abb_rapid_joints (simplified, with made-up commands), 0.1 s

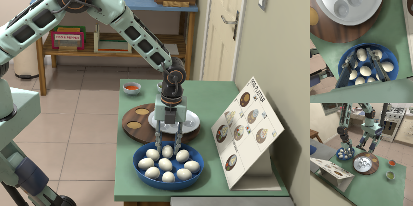R joints -7 44 14 94 -6 42 -80, 536 181 38, -2 9 -100, 98 20 0, 40. Torso joints 262. Camera 764 -946 819, -21 85 -48, 96 26 5
MoveAbsJ [-7.1,44.3,13.6,94.0,-6.0,42.3,-80.4], v10, fine, tool0;
g_MoveTo 40.0;
Set_torso [262.1];

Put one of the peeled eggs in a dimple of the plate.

g_MoveTo 35.0;
